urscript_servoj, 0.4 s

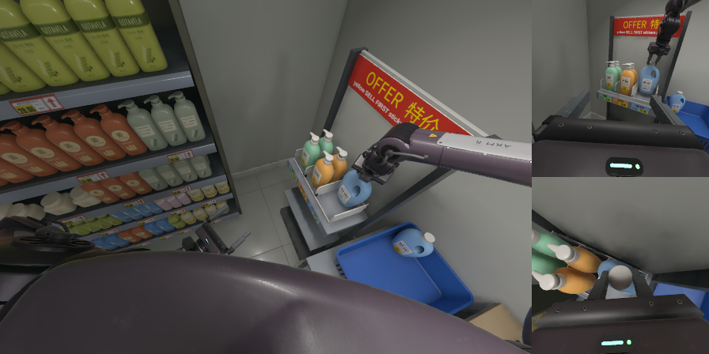R joints 100 44 -124 100 -59 -27 -6, 565 -288 462, 43 -25 -87, -51 -86 0, 42. L joints 16 63 -110 108 72 20 -138, 307 152 433, 81 -59 0, -59 -81 0, 110. Torso joints 921. Base. Camera 126 13 1019, 54 10 -84, 19 -98 0
servoj([1.7510, 0.7766, -2.1690, 1.7376, -1.0275, -0.4709, -0.1131]) # right
rq_move(158) # right
servoj([0.2714, 1.0951, -1.9179, 1.8911, 1.2544, 0.3567, -2.4157]) # left
rq_move(0) # left
set_torso([0.921])
set_base([0.000, 0.000, 0.0000])

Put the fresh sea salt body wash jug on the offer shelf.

servoj([1.7078, 0.7717, -2.1812, 1.7083, -0.9797, -0.4895, -0.1380]) # right
rq_move(182) # right
servoj([0.2694, 1.0947, -1.9184, 1.8892, 1.2572, 0.3591, -2.4148]) # left
set_base([0.000, 0.000, -0.0002])
